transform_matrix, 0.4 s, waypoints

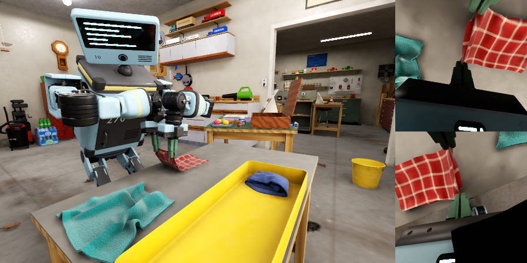R 390 -9 83, 21 -10 -97, -6 -99 9, 2. L 501 -16 82, -3 -8 -100, 5 100 -8, 3. Base. Camera 1058 -471 302, -67 72 -18, 74 67 -2
right matrix: 0.975 -0.056 0.214 0.390 -0.035 -0.994 -0.100 -0.009 0.218 0.090 -0.972 0.083; gripper: 0.002
left matrix: -0.998 0.053 -0.034 0.501 0.056 0.995 -0.082 -0.016 0.029 -0.083 -0.996 0.082; gripper: 0.003
base: 0.000 0.000 0.000

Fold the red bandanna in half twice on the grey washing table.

right matrix: 0.976 -0.056 0.211 0.390 -0.036 -0.995 -0.098 -0.008 0.215 0.088 -0.973 0.085; gripper: 0.003
left matrix: -0.998 0.053 -0.033 0.502 0.055 0.995 -0.081 -0.015 0.029 -0.083 -0.996 0.083
